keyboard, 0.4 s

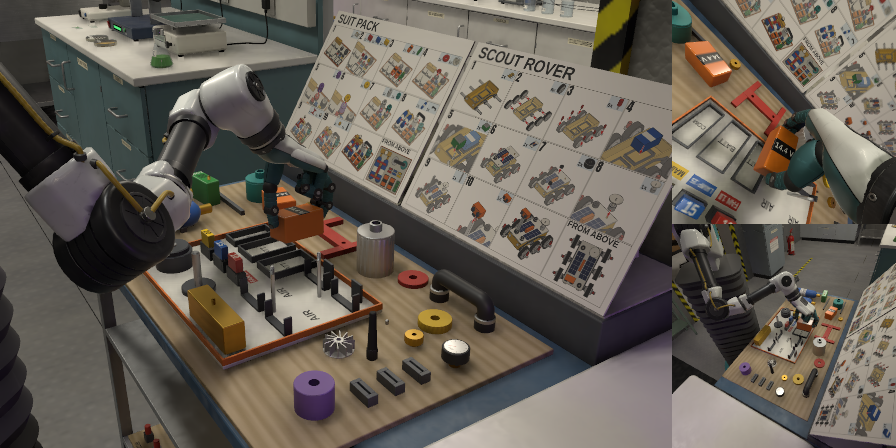R -63 451 1024, 2 99 -12, 79 6 62, 69, tips 15 6 125, 24 89 125, 6 89 125, -10 43 56, -22 42 51. Base. Camera 535, 0 42 91, 100 0 0

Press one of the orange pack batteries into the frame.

> a14 f22 s11 k2 e4 x15
